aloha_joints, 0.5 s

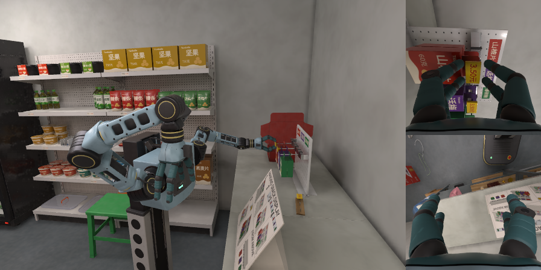R joints 19 138 11 98 -37 110 104, 303 -364 397, 0 0 -100, 0 100 0, 112, tips 19 -66 131, 19 66 131, -19 66 131, -19 -66 131. L joints 74 116 -97 81 -129 -30 47, 411 741 216, 97 24 2, -2 2 100, 33, tips 19 26 131, 19 -24 131, -19 -24 131, -19 24 131. Torso joints 639. Base. Camera 638 -891 701, -41 88 -25, 91 42 -4
[1.291, 2.016, -1.685, 1.422, -2.252, -0.529, 0.821, 0.30, 0.019, 0.026, 0.131, 0.019, -0.024, 0.131, -0.019, -0.024, 0.131, -0.019, 0.024, 0.131, 0.334, 2.403, 0.189, 1.704, -0.642, 1.923, 1.816, 1.00, 0.019, -0.066, 0.131, 0.019, 0.066, 0.131, -0.019, 0.066, 0.131, -0.019, -0.066, 0.131, 0.639, 0.000, 0.000, 0.000]

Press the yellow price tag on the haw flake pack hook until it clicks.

[1.318, 2.049, -1.717, 1.456, -2.231, -0.547, 0.765, 0.35, 0.019, 0.027, 0.131, 0.019, -0.028, 0.131, -0.019, -0.027, 0.131, -0.019, 0.028, 0.131, 0.334, 2.403, 0.189, 1.704, -0.642, 1.923, 1.816, 1.00, 0.019, -0.066, 0.131, 0.019, 0.066, 0.131, -0.019, 0.066, 0.131, -0.019, -0.066, 0.131, 0.639, 0.000, 0.000, 0.000]
